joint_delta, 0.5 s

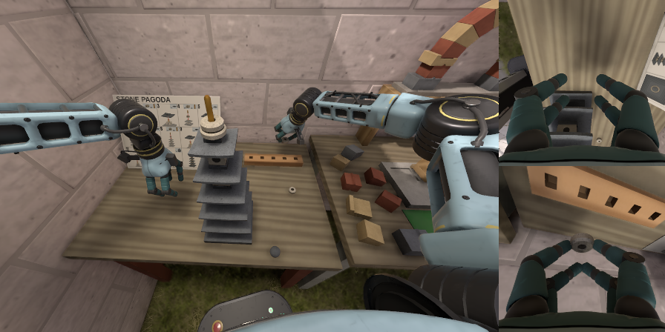R joints 106 45 -120 78 89 -50 -56, 658 -298 821, 47 1 -88, -2 100 0, 27, tips 18 -21 131, 19 22 131, -19 6 126, -19 -6 127. L joints 124 32 -127 101 -63 70 39, 473 139 849, -1 0 -100, 96 -27 0, 40, tips 18 28 131, 19 -28 131, -19 -28 131, -19 28 131. Torso joints 553. Base. Camera 131 -19 1252, 66 -16 -73, -23 -97 0

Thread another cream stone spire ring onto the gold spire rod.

R656519527695503351653484t501519493i500469486m500488493r500512494 L500500500500500499500500t500501500i500500500m500500500r500500500 B500500500
